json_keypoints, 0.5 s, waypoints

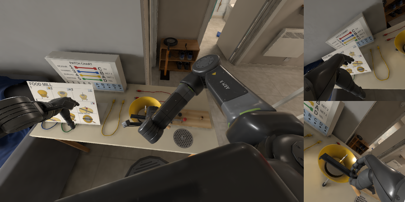R 331 -92 914, 15 -7 -99, 91 -38 17, 18, tips 15 29 124, 24 62 125, 6 62 125, -10 42 56, -22 42 51. L 385 254 1028, 0 0 -100, -100 0 0, 96, tips 15 12 123, 21 -106 124, 4 -106 125, -13 -107 122, -28 -104 102. Base. Head -16 54. Camera 62 -19 1467, 56 -16 -81, -27 -96 0
{"right": {"points": [312.5, -84.3, 1032.4, 313.7, -85.0, 910.9, 348.4, -99.5, 917.3], "thumb": [15.1, 29.0, 124.4], "index": [23.7, 62.3, 125.3], "middle": [6.2, 62.0, 125.1], "ring": [-10.1, 41.9, 56.4], "little": [-21.9, 42.0, 51.0]}, "left": {"points": [385.1, 254.1, 1148.1, 327.1, 253.7, 1028.1, 443.1, 253.9, 1028.1], "thumb": [15.0, 12.0, 123.1], "index": [21.1, -105.7, 124.2], "middle": [4.0, -106.2, 125.3], "ring": [-12.5, -106.9, 121.5], "little": [-28.1, -104.4, 102.2]}, "base": [0.0, 0.0, 0.000], "head": [-0.273, 0.947]}

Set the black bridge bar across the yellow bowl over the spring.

{"right": {"points": [408.0, -73.8, 1053.7, 416.0, -77.0, 933.4, 437.4, -85.7, 937.4], "thumb": [15.9, 38.8, 121.3], "index": [22.6, 58.3, 123.4], "middle": [5.9, 58.2, 123.0], "ring": [-10.5, 41.5, 56.9], "little": [-21.6, 42.1, 50.7]}, "left": {"points": [385.3, 254.4, 1148.2, 327.4, 254.0, 1028.2, 443.4, 254.3, 1028.3]}, "head": [-0.273, 0.946]}
